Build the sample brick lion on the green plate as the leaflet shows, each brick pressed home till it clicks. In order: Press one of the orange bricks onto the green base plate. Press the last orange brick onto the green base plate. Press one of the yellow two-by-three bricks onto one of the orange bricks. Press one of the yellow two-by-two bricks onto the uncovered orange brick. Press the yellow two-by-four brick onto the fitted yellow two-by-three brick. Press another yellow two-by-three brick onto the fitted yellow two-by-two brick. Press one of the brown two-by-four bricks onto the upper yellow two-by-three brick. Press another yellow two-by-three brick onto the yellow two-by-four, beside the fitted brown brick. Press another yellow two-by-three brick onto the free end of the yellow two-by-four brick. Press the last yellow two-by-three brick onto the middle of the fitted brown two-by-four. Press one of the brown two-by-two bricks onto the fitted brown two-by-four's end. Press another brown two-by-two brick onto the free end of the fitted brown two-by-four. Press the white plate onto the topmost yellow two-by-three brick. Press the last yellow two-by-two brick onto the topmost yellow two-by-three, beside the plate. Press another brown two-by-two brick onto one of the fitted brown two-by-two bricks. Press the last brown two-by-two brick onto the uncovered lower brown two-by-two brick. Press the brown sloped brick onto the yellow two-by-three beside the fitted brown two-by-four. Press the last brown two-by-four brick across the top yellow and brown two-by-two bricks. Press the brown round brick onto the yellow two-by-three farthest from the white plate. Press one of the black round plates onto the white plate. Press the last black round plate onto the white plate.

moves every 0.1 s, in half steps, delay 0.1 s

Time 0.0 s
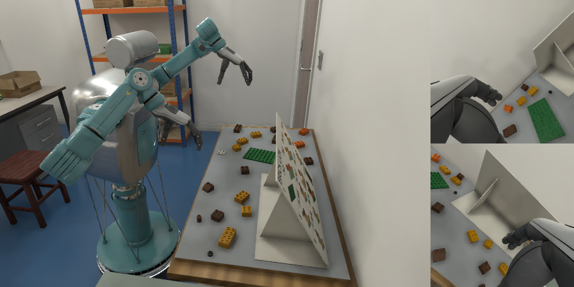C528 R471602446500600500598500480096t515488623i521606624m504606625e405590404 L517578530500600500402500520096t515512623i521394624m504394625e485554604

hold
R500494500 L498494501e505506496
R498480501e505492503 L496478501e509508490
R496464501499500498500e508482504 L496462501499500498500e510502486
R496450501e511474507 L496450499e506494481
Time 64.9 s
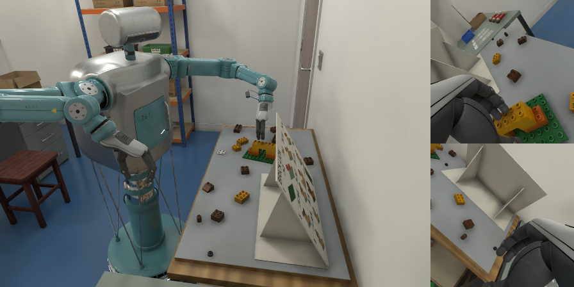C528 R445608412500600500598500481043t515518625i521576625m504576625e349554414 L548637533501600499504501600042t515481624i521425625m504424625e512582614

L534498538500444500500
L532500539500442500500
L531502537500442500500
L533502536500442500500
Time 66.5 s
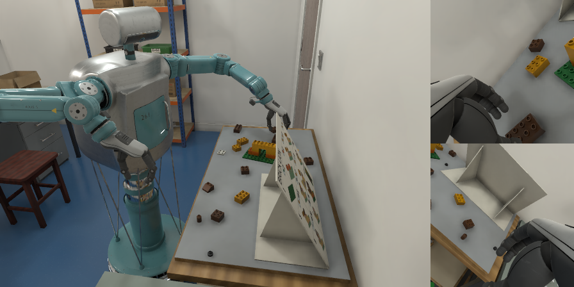C528 R445608412500600500598500481043t515518625i521576625m504576625e349554414 L569644557500600500407500537043t515482624i521424625m504424625e506581625

hold
hold
L502516499
L503530498
L502538499
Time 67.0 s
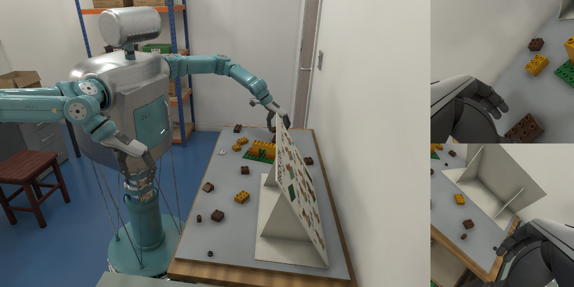C528 R445608412500600500598500481043t515518625i521576625m504576625e349554414 L570647556500600500407500537043t515482624i521424625m504424625e506582624

L500538500502500499500
L500532500
L500524500t500497500i500502500m500503500
L500516500t500495500i500505500m500505500
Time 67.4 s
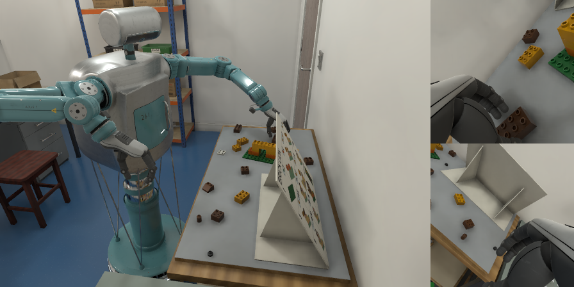C528 R445608412500600500598500481043t515518625i521576625m504576625e349554414 L570654557500600501407500537040t515480624i521425625m504426625e506585623

L500510500t500495500m500505500
Lt500496500i500504500m500505500
Lt500496500i500504500m500505500
Li500504500m500505500
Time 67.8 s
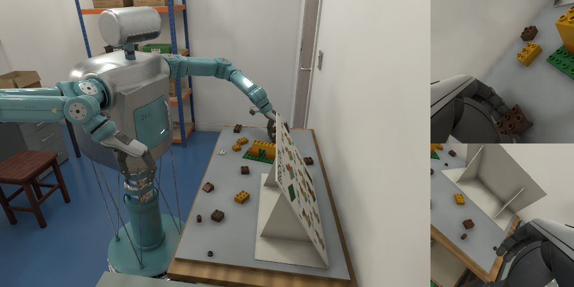C528 R445608412500600500598500481043t515518625i521576625m504576625e349554414 L570655556500600501407500537030t516476624i521430625m504431626e506585622

L499496498t499501500i500504500m500501500
L494476494t500497499i500501499m500502499
L486454485t501487497i499506498m500504498
L469444467500502500500t502479494i499510497m501506497e502476503
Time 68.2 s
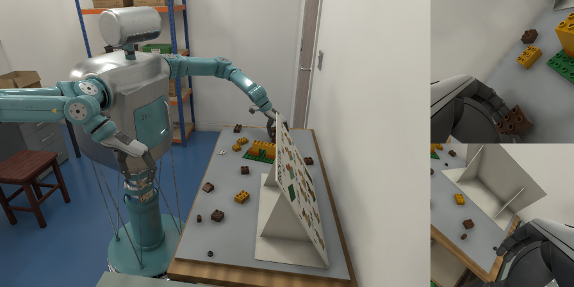C528 R445608412500600500598500481043t515518625i521576625m504576625e349554414 L568650555500600500407500537028t516475624i521432625m504432625e506584623

L452444448500504500500t502478494i499512497m501507498
L438446430500506500500i500513497
L431450423500506500500t501480494m500508498
L431456423500504500500
